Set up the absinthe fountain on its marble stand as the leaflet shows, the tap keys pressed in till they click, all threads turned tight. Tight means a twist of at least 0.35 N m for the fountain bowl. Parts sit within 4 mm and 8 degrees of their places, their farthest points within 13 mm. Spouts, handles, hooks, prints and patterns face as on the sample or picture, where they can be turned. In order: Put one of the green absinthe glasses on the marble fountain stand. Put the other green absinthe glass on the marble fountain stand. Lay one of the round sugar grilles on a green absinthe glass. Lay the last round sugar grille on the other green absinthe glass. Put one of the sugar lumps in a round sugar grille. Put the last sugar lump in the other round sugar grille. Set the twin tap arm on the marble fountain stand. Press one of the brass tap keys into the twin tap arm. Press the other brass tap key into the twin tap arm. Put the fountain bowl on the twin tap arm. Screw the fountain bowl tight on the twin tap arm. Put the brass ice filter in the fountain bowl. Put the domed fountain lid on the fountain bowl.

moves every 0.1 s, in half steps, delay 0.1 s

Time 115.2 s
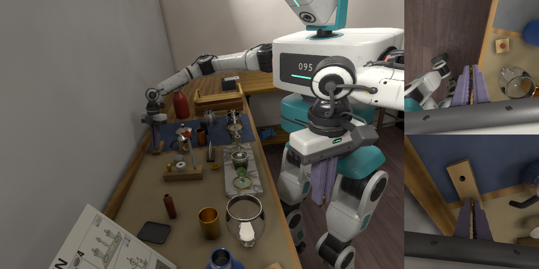C528 R419646503487597478586500449006e497562539 L548601345500600500404500473006e614550313

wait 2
R502472496
R507440490500496500500
R525422475500488500500
R545422458498480499500
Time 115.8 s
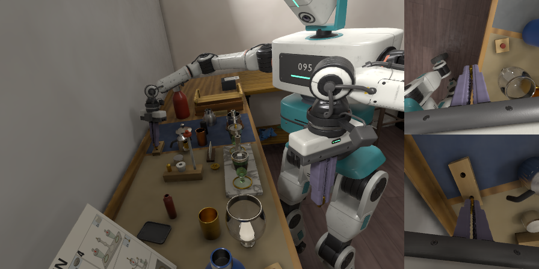C528 R419640502487597478587501450006e499560540 L548601345500600500404500473006e614550313

R554426450498474499500e516476520 Le499500502
R556432446501472498500
R553440449501474498500
R545452458499478497500
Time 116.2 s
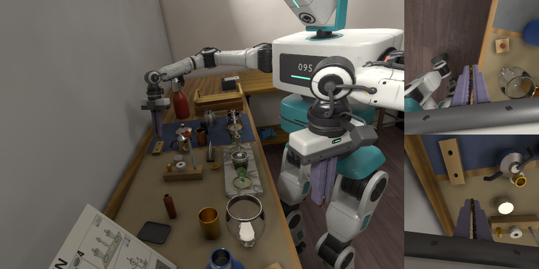C528 R430623492491597476594501467006e502555545 L548601345500600500404500473006e614550313

R527472476498486499500
hold
R501500498
hold
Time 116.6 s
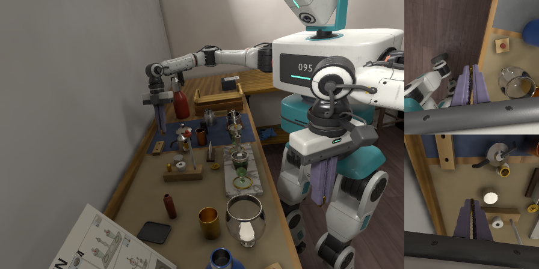C528 R437616486494597475597501477006e503554546 L548601345500600500404500473006e614550313

B500500499
B500500492
B500500478
R500500504 L499500502 B500500463
